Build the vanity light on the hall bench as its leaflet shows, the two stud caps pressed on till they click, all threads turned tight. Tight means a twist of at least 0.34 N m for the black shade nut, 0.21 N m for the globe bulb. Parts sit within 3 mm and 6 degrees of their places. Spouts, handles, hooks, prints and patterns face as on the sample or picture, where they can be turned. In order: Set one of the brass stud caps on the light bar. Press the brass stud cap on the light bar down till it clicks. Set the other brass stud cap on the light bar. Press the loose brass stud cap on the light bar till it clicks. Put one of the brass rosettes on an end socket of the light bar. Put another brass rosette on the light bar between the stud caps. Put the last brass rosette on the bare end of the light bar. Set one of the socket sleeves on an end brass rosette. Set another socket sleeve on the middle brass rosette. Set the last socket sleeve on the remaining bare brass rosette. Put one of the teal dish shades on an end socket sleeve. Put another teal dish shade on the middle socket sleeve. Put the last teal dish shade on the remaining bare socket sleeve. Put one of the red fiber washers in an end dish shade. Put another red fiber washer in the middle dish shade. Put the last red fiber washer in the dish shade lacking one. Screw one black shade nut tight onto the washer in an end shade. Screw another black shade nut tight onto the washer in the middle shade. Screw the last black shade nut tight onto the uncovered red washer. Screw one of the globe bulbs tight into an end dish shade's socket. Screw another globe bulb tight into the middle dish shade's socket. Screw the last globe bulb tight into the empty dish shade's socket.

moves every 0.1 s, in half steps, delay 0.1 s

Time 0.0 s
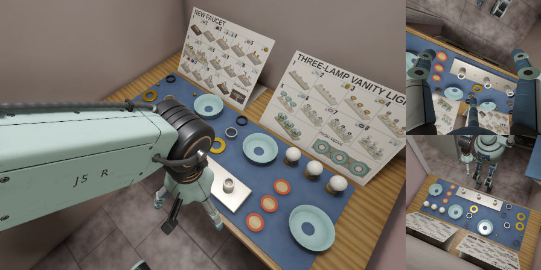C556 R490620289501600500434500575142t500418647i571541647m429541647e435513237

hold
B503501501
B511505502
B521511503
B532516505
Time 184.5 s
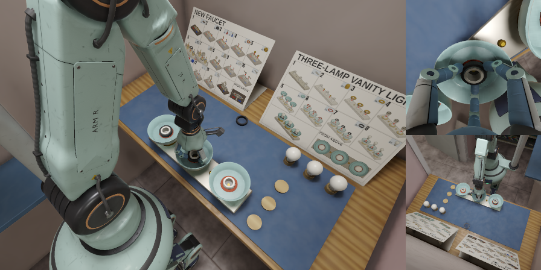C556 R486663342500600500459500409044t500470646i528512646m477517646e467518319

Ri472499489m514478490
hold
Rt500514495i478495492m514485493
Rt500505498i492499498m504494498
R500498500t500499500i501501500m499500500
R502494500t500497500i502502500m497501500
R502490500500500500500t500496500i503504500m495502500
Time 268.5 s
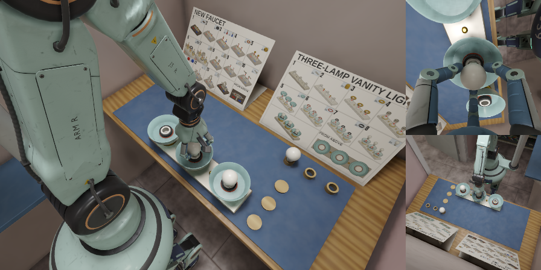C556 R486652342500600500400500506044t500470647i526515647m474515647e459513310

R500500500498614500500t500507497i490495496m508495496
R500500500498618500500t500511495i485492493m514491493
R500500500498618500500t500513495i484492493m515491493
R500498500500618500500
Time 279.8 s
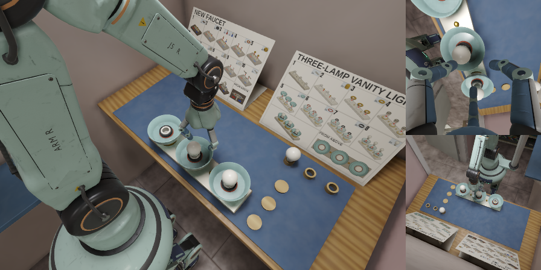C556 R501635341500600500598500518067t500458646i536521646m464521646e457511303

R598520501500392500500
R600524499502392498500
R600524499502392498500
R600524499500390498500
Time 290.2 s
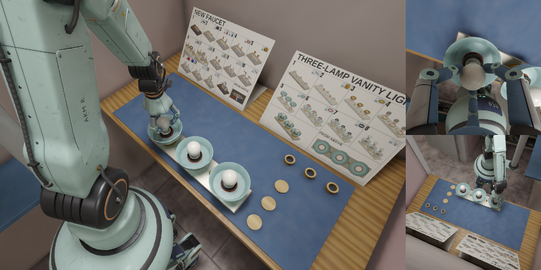C556 R458651369500600500546500411042t500470646i524514646m474514646e452516322

R500500502500566500500
Rt500509497i490493496m510492496
Rm511492496
hold
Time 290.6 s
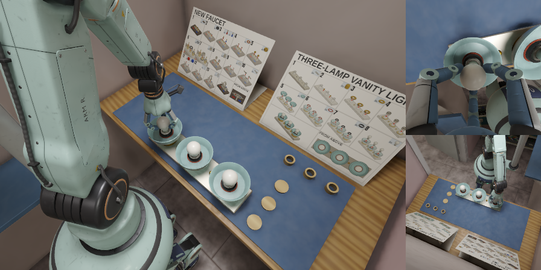C556 R458651369500600500508500400042t500471646i525514646m475514646e452516322

Rt500507498i492494497m509494497
R500500502500496500500t500502499i497498499m503498499
R500500502500486500500t500499500i501501500m499501500
R500500500500446500500t500497500i503501500m497502500
R500500500500406500500t500496500i503501500m497502500
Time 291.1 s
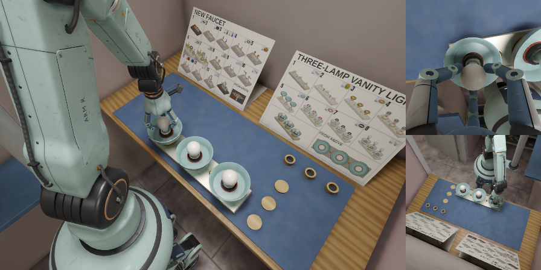C556 R458651369500600500525500403046t500469646i526516646m473515646e452516322

R500500500500386500500m498501500
R500500500500382502500i503502500
R500500500500380502500m499501500
R500500500500382502500t500499500
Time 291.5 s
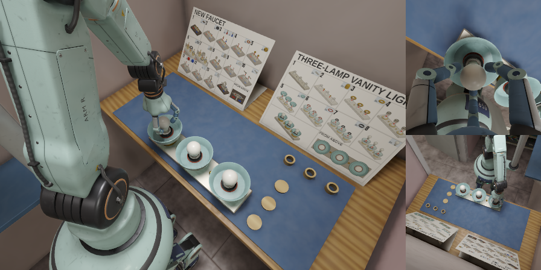C556 R458651369500600500590500456052t500466646i529517646m471517646e452516322

R500500500500382500500
R500500500500382500500i501500500m499501500
R500500500500382502500t500499501
R500500500500384502500
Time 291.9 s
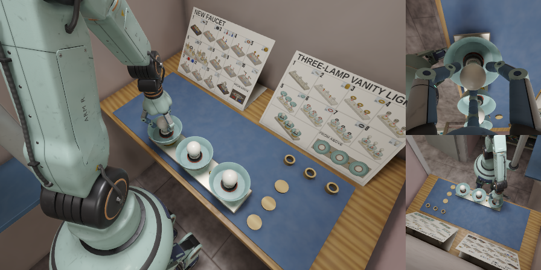C556 R458651369500600500591500542054t500465646i530517646m470518646e452516322

R500500500500384502500
R500500500500382500500
R500500500502382500500
R500500500500380502500
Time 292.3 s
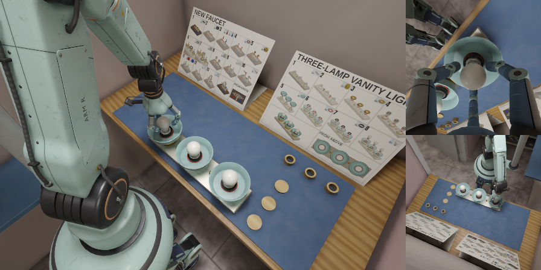C556 R458651369500600500526500596055t500464647i531517646m470518646e452516322

R500500500500382502500
R500500502500384500500
R500500500500382500500
R500500500500384500500
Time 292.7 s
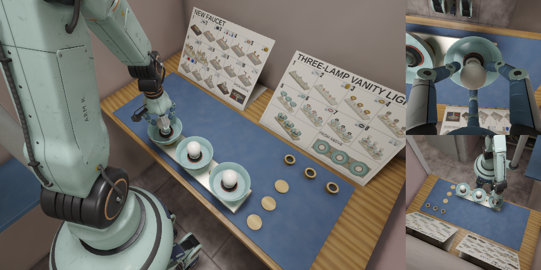C556 R458651369500600500443500582055t500464647i531517646m470518646e452516322

R500500500500382500500
R500500500500382500500
R500500500500382502500
R500500500500382502500
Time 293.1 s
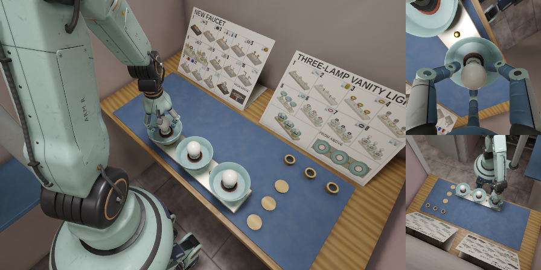C556 R458651369500600500400500508055t500464647i531517646m470518646e452516322

R500500500500382500500
R500500500500392500500
R500500500500430500500
R500500500500474500500
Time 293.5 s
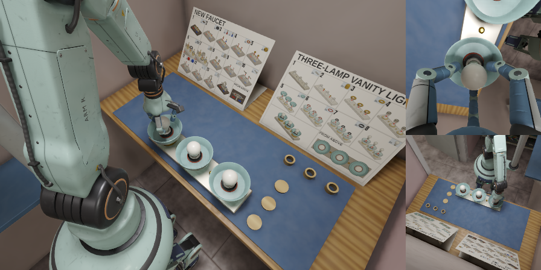C556 R458651369500600500420500439055t500464647i531517646m470518646e452516322

hold
hold
R500500500502504500500t500506500i496498501m503498501
R500500500502506500500
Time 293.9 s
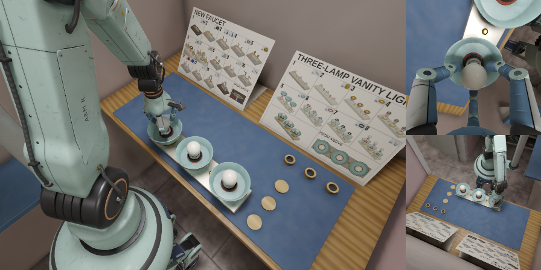C556 R458651369500600500421500439053t500466647i530517646m470518646e452516322

R500500500500510500500t500506500i496498500m504498500
R500500500500522500500t500506500i495497500m505497500
R500500500500558500500t500506500i495497500m505497500
R500500498500596500500t500500499i499500500m504497500
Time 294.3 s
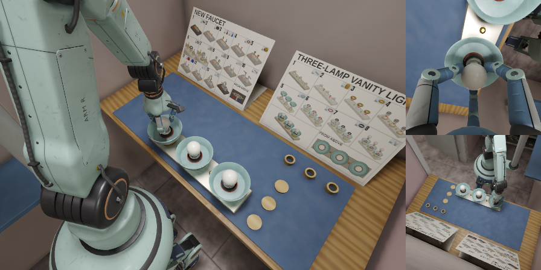C556 R458651369500600500409500457043t500472648i527515648m474515647e452516322

R498500500498614500500t500504498i494498498m504498498
R498500500498618500500t500510496i488494495m509494496
R500500500500616500500t500515495i483492493m514492494
R500500500500616498500t500515495i483492493m515492494
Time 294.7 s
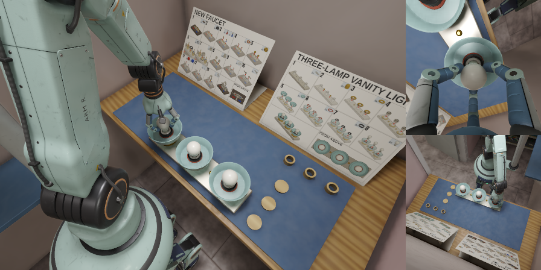C556 R458652369500600500409500541041t500472647i526514647m475514646e452516322

R500498500500616498500
R498498500500616500500
R498498502500618500500
R500498502500616500500
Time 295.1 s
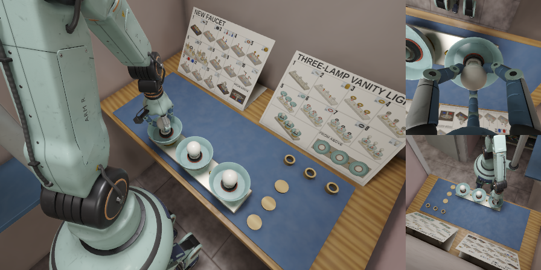C556 R458652369500600500471500596041t500472647i525514647m475514646e452516322

R500498502500618500500
R500498502500618500500
R500498502500616498500
R500498502500616498500
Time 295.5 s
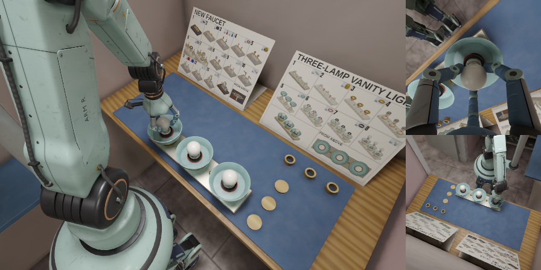C556 R458652369500600500556500583041t500472647i525514647m475514646e452516322

R500498502500616500500
R500498502500616500500
R500498502500616500500
R500498502500616498500
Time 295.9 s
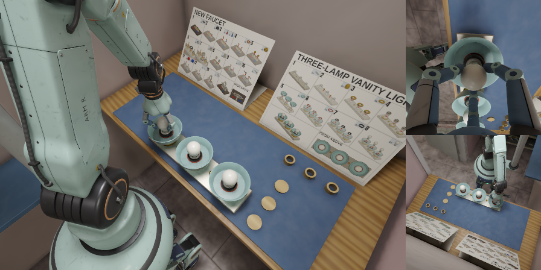C556 R458652369500600500599500512041t500472647i525514647m475514646e452516323

R502498502500618498500
R502498500500618500500i485491493m515491493
R502498500500616500500
R502498500500616498500
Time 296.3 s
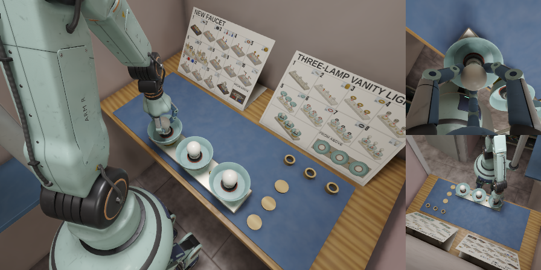C556 R458652369500600500573500431041t500472647i525514646m475514646e452516323

R500498500500614498500
R500498500500608500500
R500498500500570500500
R500498500500526500500
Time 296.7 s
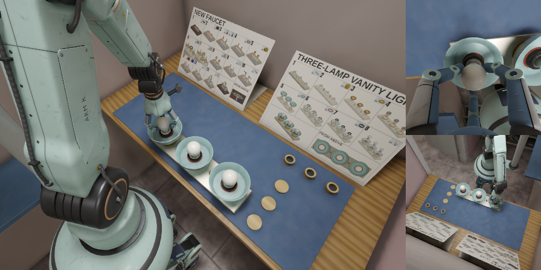C556 R458652369500600500510500400041t500473647i526514646m475514646e452516323

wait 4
R500496498
hold
hold
R500496500498498500500t500507498i492495497m507495497
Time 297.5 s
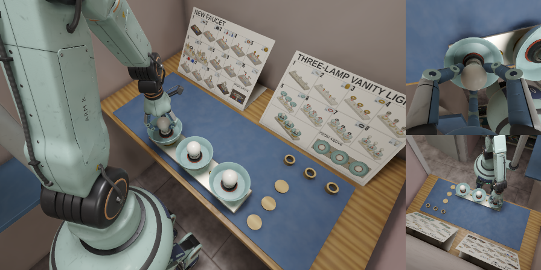C556 R458652369500600501508501400041t500472647i526514646m476514646e452516322

R500496500498486500500t500499500i499500500m501500500
R500496498500446500500t500498500i502501500m498501500
R500496498500406500500t500496500i504502500m497502500
R500498500500388500500t500493500i506503500m495503500
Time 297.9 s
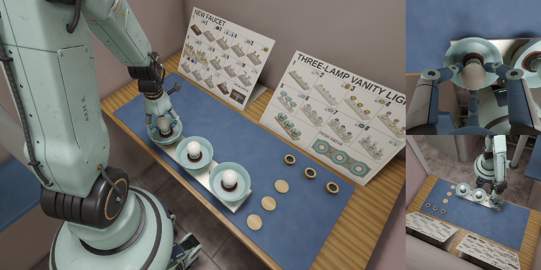C556 R458652369500600500544500410046t500469647i528515647m473515647e452516322

R500498500500382502500m495504500
R500500500500382502500t500497500i501501500m497502500
R500500500500382502500m499500500
R500500500500380500500
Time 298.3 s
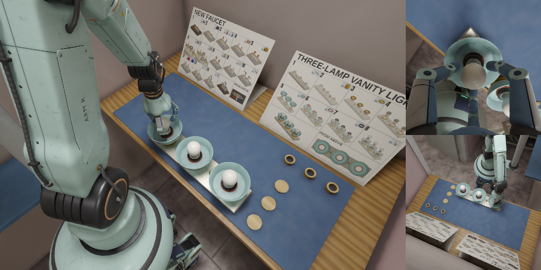C556 R458652369500600500597500477056t500464647i531518647m469518647e452516322

R500500500500382500500
R500500500500382502500m501500500
R500500500500384502500
R502500500500382502500
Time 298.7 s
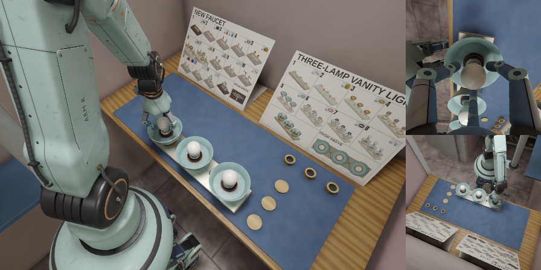C556 R458652369500600500580500560055t500464647i531517647m469518647e452516322

R500500500500382500500
R500500500500384500500
R500500500500382502500
R500500500500382502500
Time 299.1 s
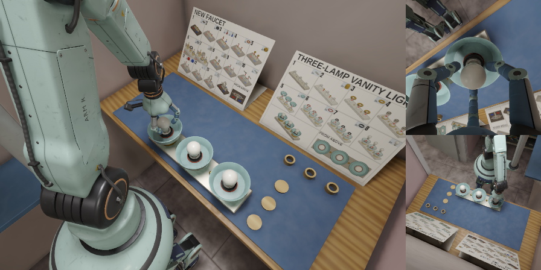C556 R458652369500600500504500600055t500464647i531517647m469518647e452516322

R500500500500382500500
R500500500500384500500
R500500500500382502500
R500500500500380502500
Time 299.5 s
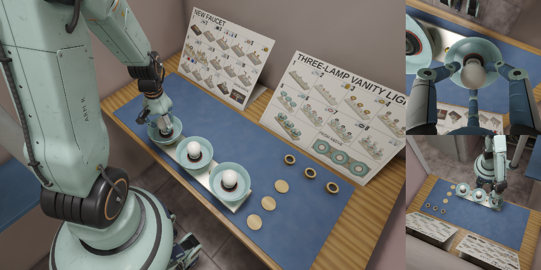C556 R458652369500600500426500567055t500464647i531517647m469518647e452516322

R500500500502382500500
R500500500502382500500
R500500500500382500500
R500500500500382500500
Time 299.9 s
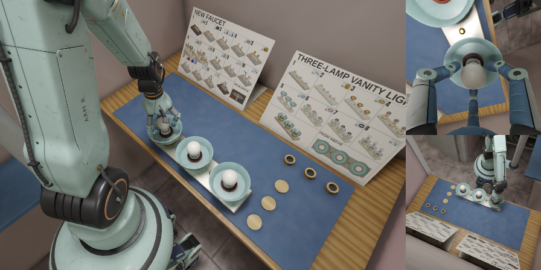C556 R458652369500600500401500486055t500464647i531517647m469518647e452516322

R500500500500390500500
R500500500500430500500
R500500500500474500500
R500500500500496500500
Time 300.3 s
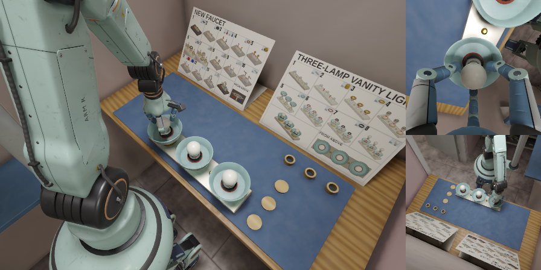C556 R458652369500600500422500438055t500464647i531517647m469518647e452516322

hold
Rt500506500i495498500m505497500
R500500500500504500500
R500500500500506500500t500506500i495497500m505497500
R500500500500510500500t500506500i495497500m505497500
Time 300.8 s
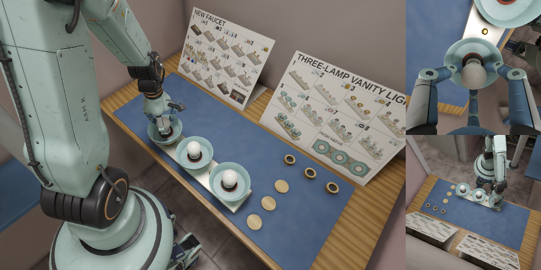C556 R458652369500600500421500439046t500469647i527516647m473516647e452516322

R500500500500522500500t500502499i498499499m501499499
R500500500500558500500t500506497i493496497m507496497
R500500500500596500500t500511496i487493495m512492495
R500500500500612500500t500514495i483491493m516490493
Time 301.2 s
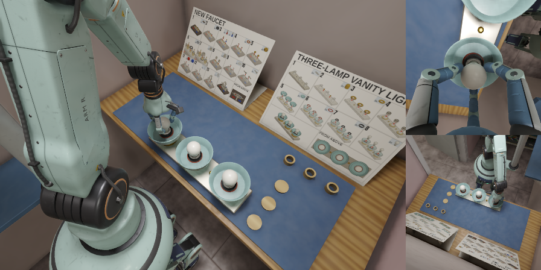C556 R458652369500600500406500466043t500470647i526515647m475515646e452516322

R500498500500616500500
R500498500500616500500m514491494
R500498500500618498500i484492494
R500498500498618498500
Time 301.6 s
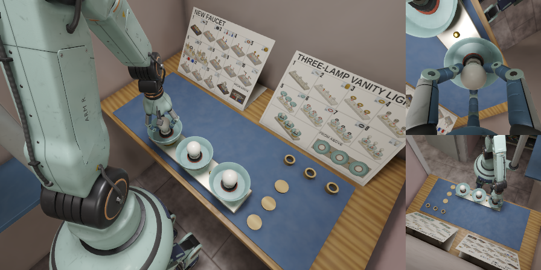C556 R458652369500600500413500549042t500471647i526514646m475515646e452516322

R500498500500618500500
R500498500500618500500
R500498500500616500500
R500498500500616500500
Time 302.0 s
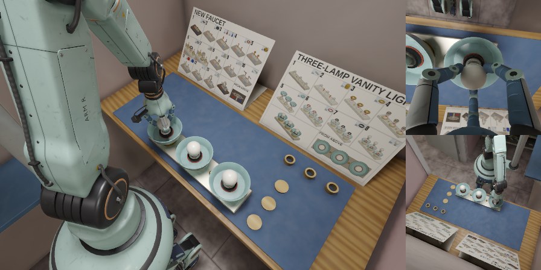C556 R458652369500600500482500598042t500471647i525514646m475515646e452516323

R500498500500618500500
R500498500500616498500
R500498500500616498500
R500498500500616500500
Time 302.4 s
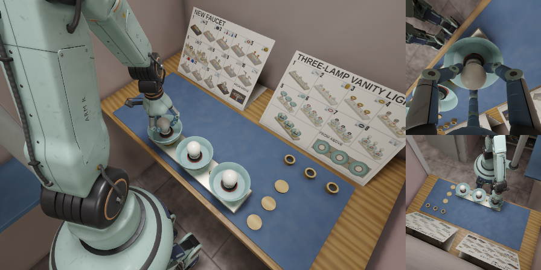C556 R458652369501600500564499577042t500471647i525514646m475515646e452516323

R500498500500616500500
R500498500500616500500
R500498500500616500500
R500498500500618500500
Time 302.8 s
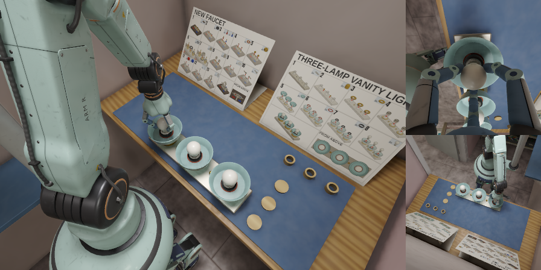C556 R458652369500600500600500502042t500471647i525514646m475515646e452516323

R500498500498618500500
R500498500498616500500
R500498500500616498500i484493494m514490494
R500498500500616498500
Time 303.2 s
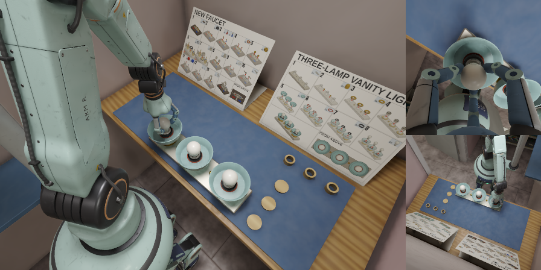C556 R458652369500600500565500424042t500471647i525514646m475515646e452516323

R500498500500608500500
R500498500500568500500
R500498500500524500500
hold
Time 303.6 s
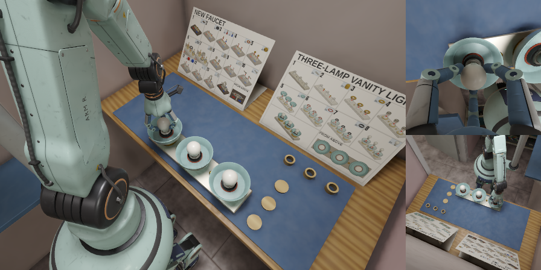C556 R458653369500600500509500400042t500471647i525515646m475514646e452516323

R500498500500500500500
hold
Rt500509497i488494496m511493496
R500498500500498500500t500503499i496498499m504497499
R500498500500488500500t500499500i501500500m499500500
